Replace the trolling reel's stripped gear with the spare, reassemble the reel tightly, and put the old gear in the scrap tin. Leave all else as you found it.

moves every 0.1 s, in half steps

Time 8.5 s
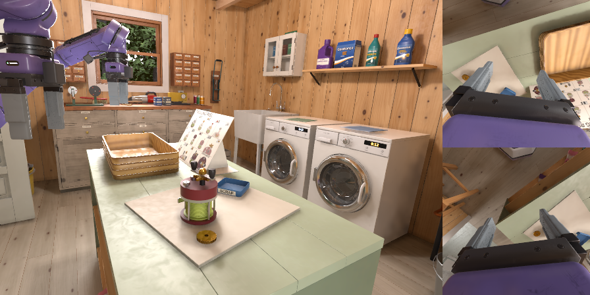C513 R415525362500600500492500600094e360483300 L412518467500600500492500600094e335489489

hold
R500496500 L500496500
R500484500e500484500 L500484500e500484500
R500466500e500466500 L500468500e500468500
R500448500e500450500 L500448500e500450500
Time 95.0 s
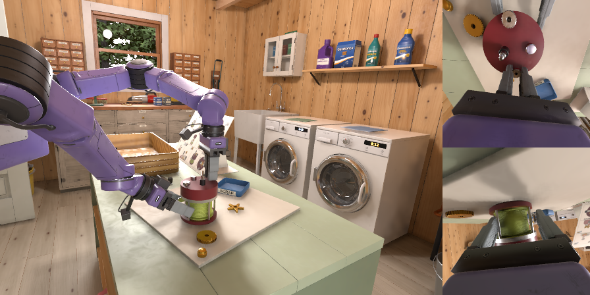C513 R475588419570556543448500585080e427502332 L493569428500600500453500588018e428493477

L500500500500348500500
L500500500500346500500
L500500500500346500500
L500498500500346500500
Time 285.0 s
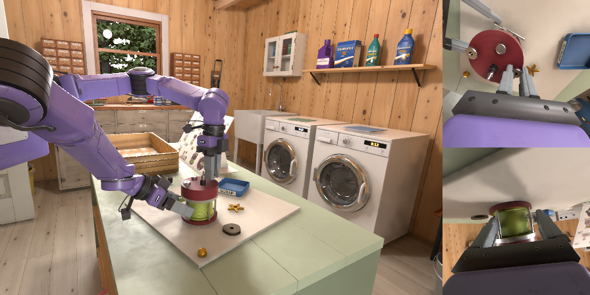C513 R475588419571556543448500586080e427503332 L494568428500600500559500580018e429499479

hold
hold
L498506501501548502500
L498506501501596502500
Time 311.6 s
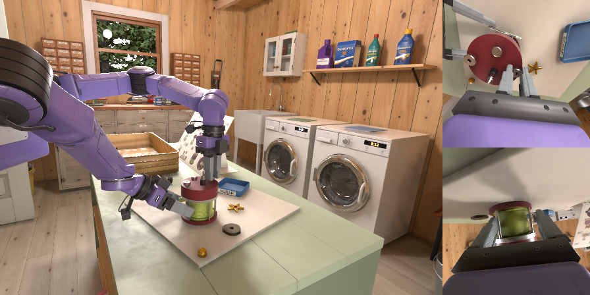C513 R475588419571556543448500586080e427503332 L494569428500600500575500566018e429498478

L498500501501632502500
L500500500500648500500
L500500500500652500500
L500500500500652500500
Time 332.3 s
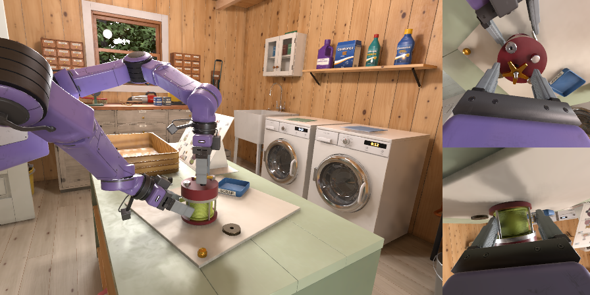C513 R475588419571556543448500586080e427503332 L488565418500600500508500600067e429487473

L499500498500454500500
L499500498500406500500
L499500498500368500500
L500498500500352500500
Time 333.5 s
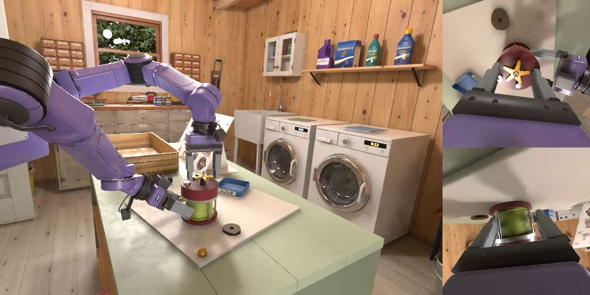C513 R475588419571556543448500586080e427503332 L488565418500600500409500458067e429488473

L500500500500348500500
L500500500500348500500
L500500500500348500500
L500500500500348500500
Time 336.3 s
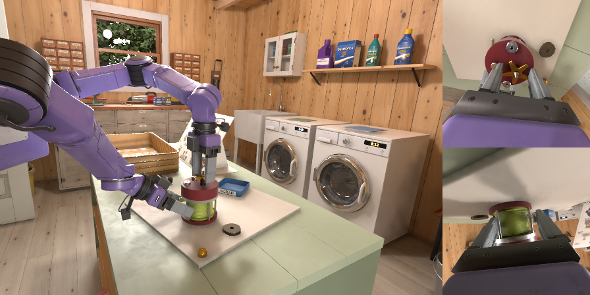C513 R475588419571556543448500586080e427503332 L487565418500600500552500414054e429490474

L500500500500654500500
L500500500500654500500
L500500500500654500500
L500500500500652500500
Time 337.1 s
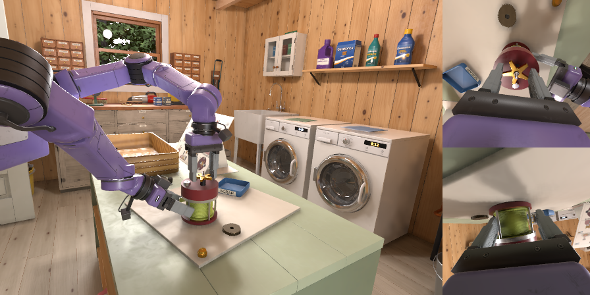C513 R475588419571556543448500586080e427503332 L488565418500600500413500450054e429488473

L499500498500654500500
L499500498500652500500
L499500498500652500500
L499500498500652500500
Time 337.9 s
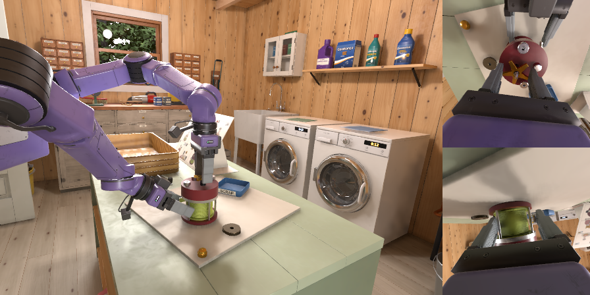C513 R475588419571556543448500586080e427503332 L488566418500600500472500596054e429487473

L497500499500606500500
L498500501500560500513
hold
hold
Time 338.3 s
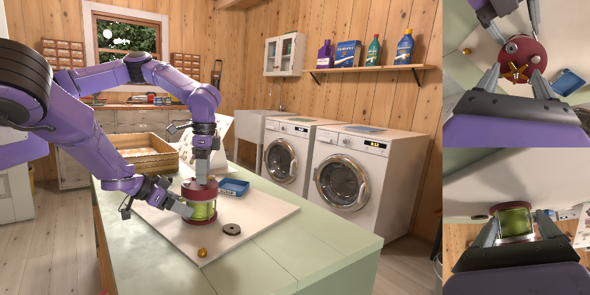C513 R475588419571556542448500586080e427503332 L487566418500600500508500600067e429487473

hold
hold
hold
L501498497500452500500
L501498497500406500500
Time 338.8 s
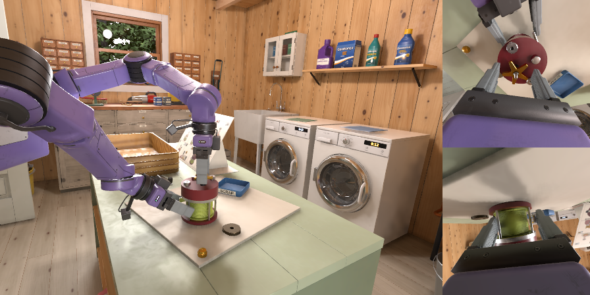C513 R475588419571556543448500586080e427503332 L488565418500600500497500600067e429487473

L501498497500368500500
L500500500500354500500
L500500500500350500500
L500500500500348500500
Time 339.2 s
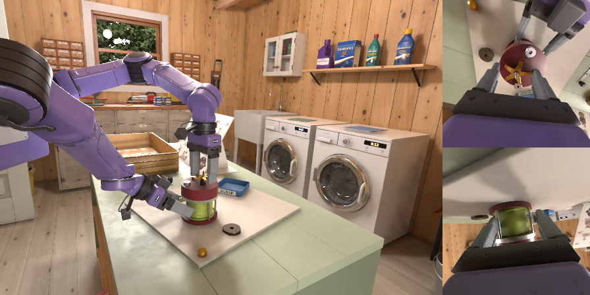C513 R475588419571556543448500586080e427503332 L488565418500600500426500568067e429487473

L500500500500348500500
L500500500500346500500
L500500500500346500500
L500500500500348500500
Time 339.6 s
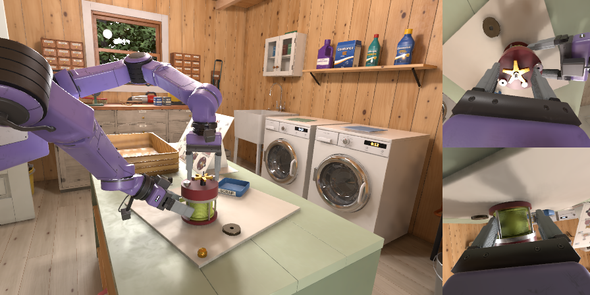C513 R475588419571556543448500586080e427503332 L488565418500600500401500489067e429488473

L500500500500348500500
L500500500500348500500
L500500500500348500500
L500500500500348500500
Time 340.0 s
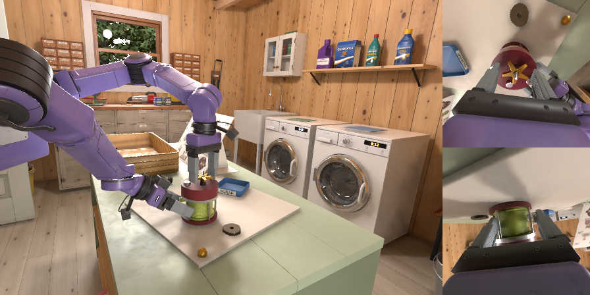C513 R475588419571556543448500586080e427503332 L488565418499600500442500419067e429488473

L500500500502348499500
L500500500502348499500
L500500500502348499500
L500500500500356500500
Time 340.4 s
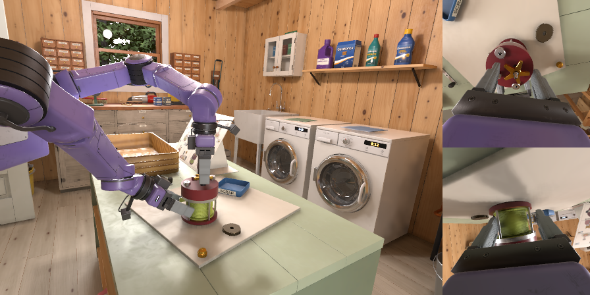C513 R475588419571556543448500586080e427503332 L488565418500600500512500401067e429489473

L500500500500394500500
L500500500500440500460e501512506
L500500500500476500460
L500500500500494500460
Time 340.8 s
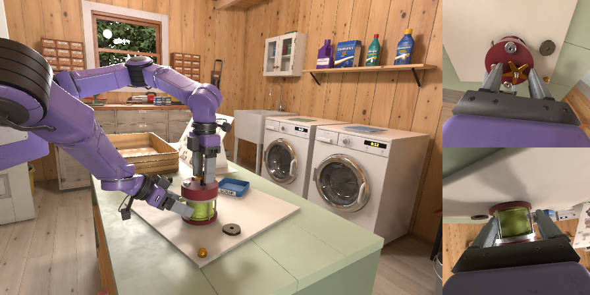C513 R475588419571556543448500586080e427503332 L488565418499600500555500417054e429490474

L499500498500498500490
L499500498500508500490
L499500498500544500490
L499500498500588500500
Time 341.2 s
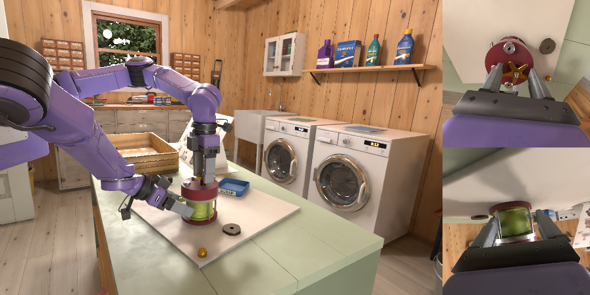C513 R475588419571556543448500586080e427503332 L488565418499600500546500411054e429491474

L500500500500620500500
L500500500500636500500
L500498500500642500500
L499498498500642500500
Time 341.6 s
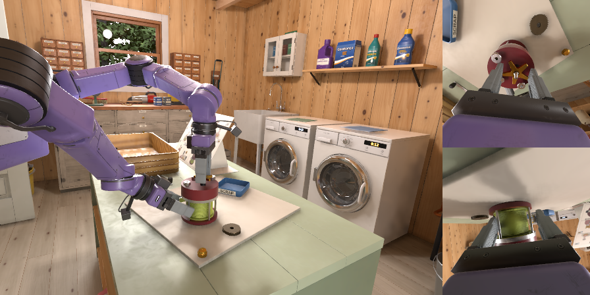C513 R475588419571556543448500586080e427503332 L488565418500600500484500401054e429490474

L499498498498642501500
L499498498498642501500
L499498498498644501500
L499498498498644501500
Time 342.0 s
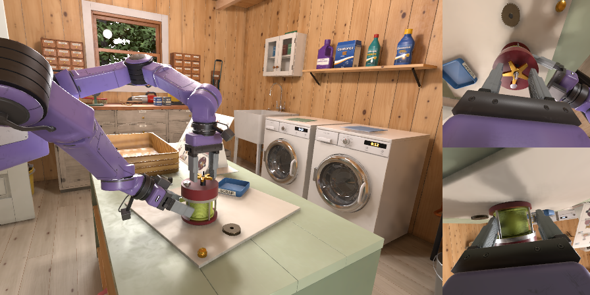C513 R475588419571556543448500586080e427503332 L488565418500600500418500442054e429489473

L499498498498644501500
L499498498498642501500
L500498500500642500500
L500498500500642500500
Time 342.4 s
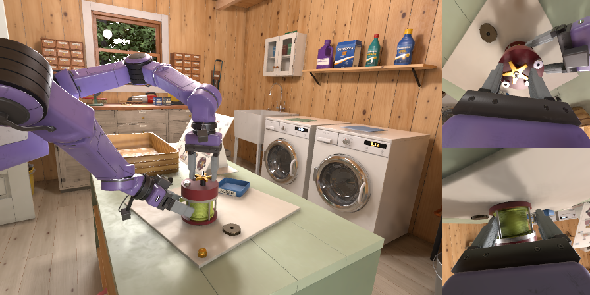C513 R475588419571556543448500586080e427503332 L488566418500600500402500518054e429488473

L500498500501644502500
L500498500501644502500
L500498500500644500500
L500498500500636500500
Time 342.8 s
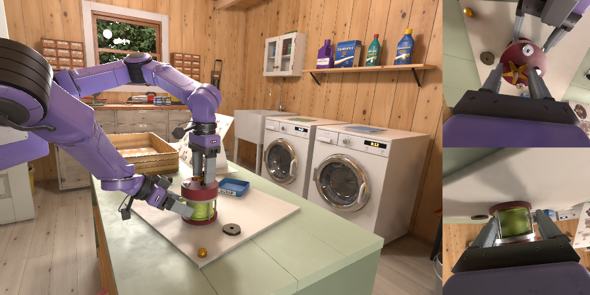C513 R475588419571556542448500586080e427503332 L488566418500600500452500588054e429488473

L500498500500600500500
hold
hold
hold
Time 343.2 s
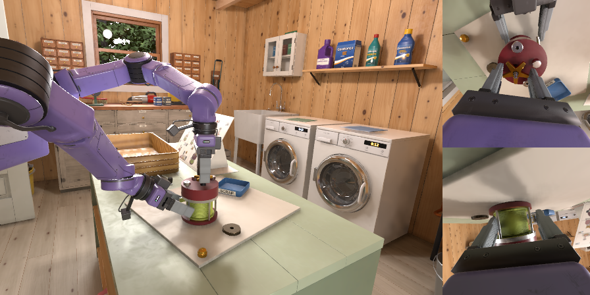C513 R475588419571556542449500586080e427503332 L488565418500600500483500599053e429487473

hold
hold
L501500497500502500511
hold
hold
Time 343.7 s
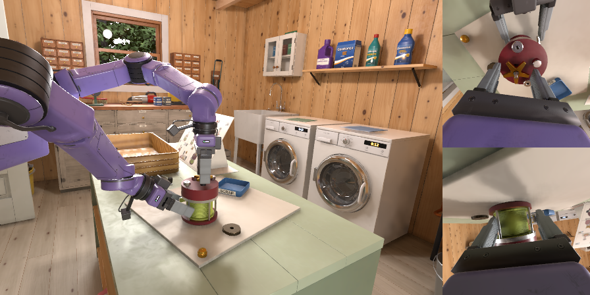C513 R475588419571556542449500586080e427503332 L488565418500600500484500599064e429487473

hold
L498500501
hold
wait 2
L500474500
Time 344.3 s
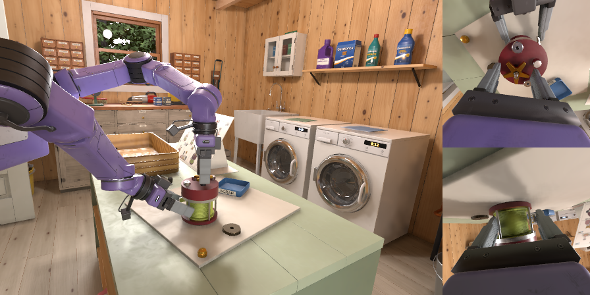C513 R475588419571556542449500586080e427503332 L488565418500600500484500599064e429487473

L497448503
L485430520500496500500
L468436542500490500500
L451474572500484500500
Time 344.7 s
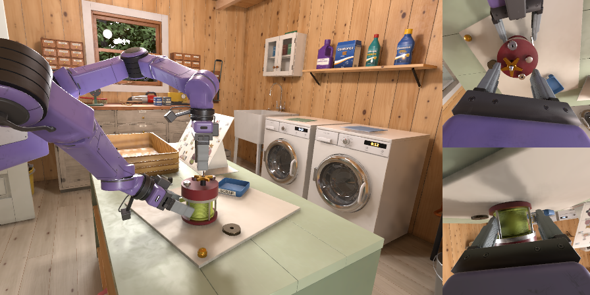C513 R475588419571556542449500586080e427503332 L485556421500600500482500598064e425483476

L436516594501480502500
L427548608501478502500
L422562611501478502466
L420566612501478502500
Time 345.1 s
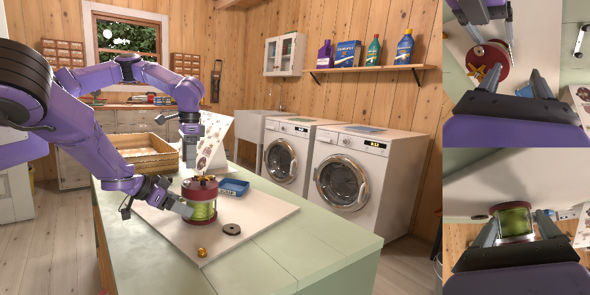C513 R475588419571556543448500586080e427503332 L474562438500600500470500595047e414486490

L418568612501478502500
L420568612501478502500
L418568612501476502500
L420568612500476500500
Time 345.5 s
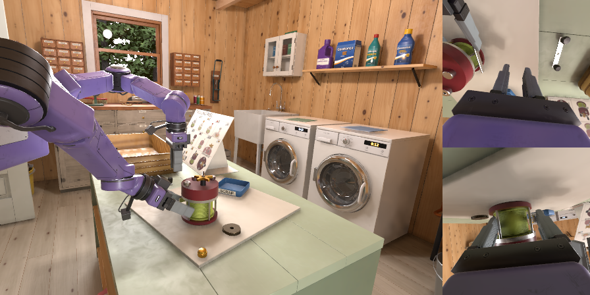C513 R475588419571556543448500586080e427503332 L461572456500600499458500591030e398497504

L419568610501476502500
L418568608503478501500
L421568604503478501500e361636511
L430560594503480501500
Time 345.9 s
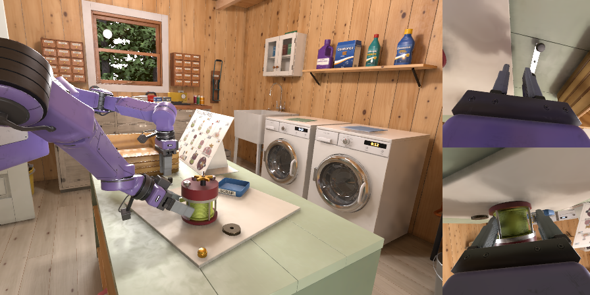C513 R475588419571556543448500586080e427503332 L448583473501600499448501585030e376519511

L441548580503482501500
L461532554
hold
hold
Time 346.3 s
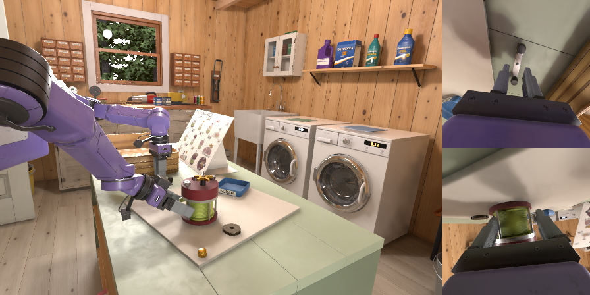C513 R475588419571556543448500586080e427503332 L442588481500600500443501582030e363528509

hold
hold
hold
L499518503
L499534503
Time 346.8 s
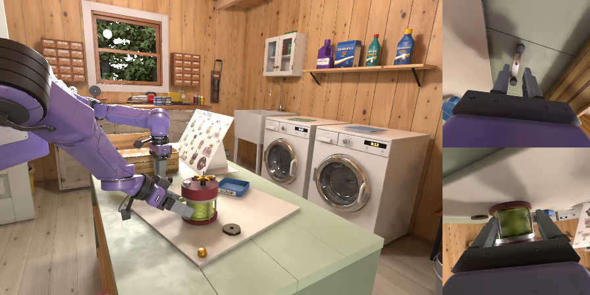C513 R475588419571556543448500586080e427503332 L442589482500600500443500582030e363528509

L499550503
L500552500
L500546500
L500536500
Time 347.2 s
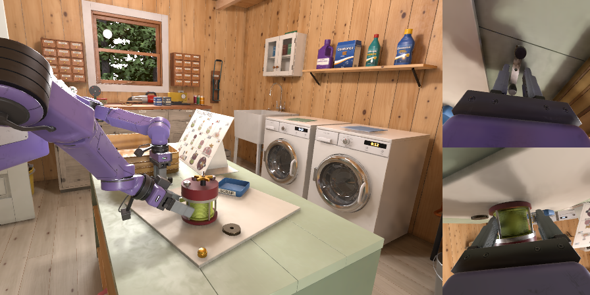C513 R475588419571556543448500586080e427503332 L442597482500600500443500582030e364528509

L500522500
hold
hold
hold
L499500498500500500470
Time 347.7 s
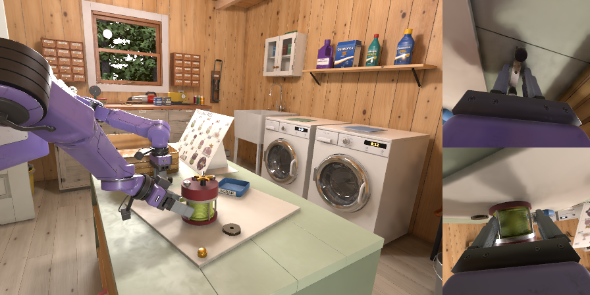C513 R475588419571556543448500586080e427503332 L442599482500600500443500582030e364528509

hold
hold
L500500500
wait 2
L500472500
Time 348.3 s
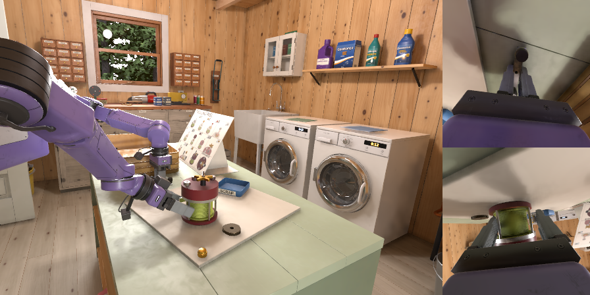C513 R475588419571556543448500586080e427503332 L442599482500600500443500582015e364528509

L501442497500498500500
L510404487500490500500
L522382471500478500500
L542382442501460502500
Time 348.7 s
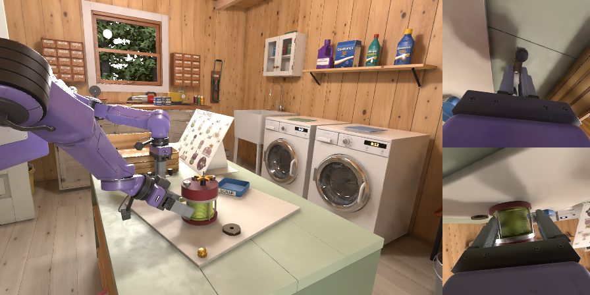C513 R475588419571556543448500586080e427503332 L443587480501600500439500579015e365526509

L559398415499442503500
L572418396501428502500
L579434387500418500500
L584442382499414498500
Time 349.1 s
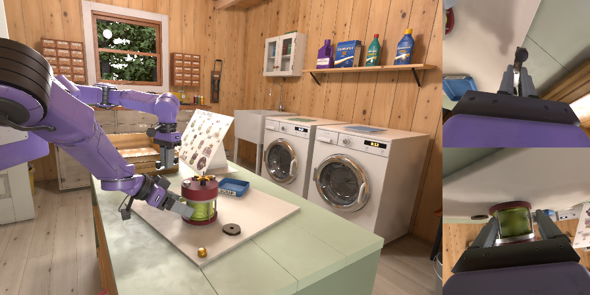C513 R475588419571556543448500586080e427503332 L454573466499600501415498553015e384509510

L586446377498410496500
L587448374497410497500
L587450370497412497500
L587450370497412497500
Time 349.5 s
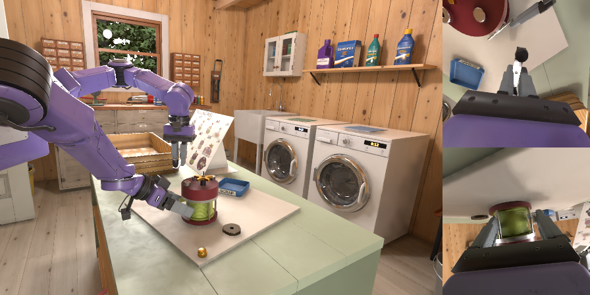C513 R475588419571556542448500586080e427503332 L467564447499600501400499507015e405490498

L588450372499412498500
L584450373499414498500
L580454380499418498500
L566480401497432497500
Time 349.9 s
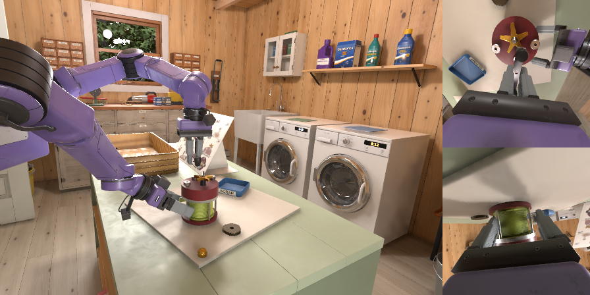C513 R475588419571556542449500586080e427503332 L481556427499600501408499460015e421483481

L548506426497450497500
L530518459499470498500
L515514480499486498500
hold
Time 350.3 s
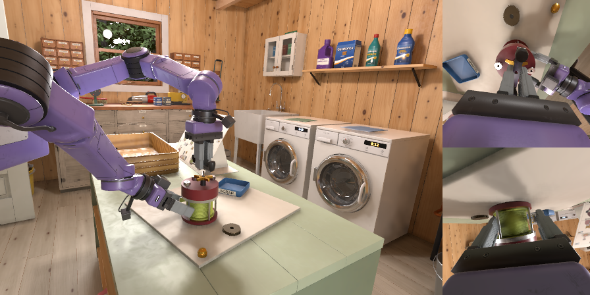C513 R475588419571556543448500586080e427503332 L488557418499600500419500441015e427484473

hold
hold
L500504500
L500510500500498500500
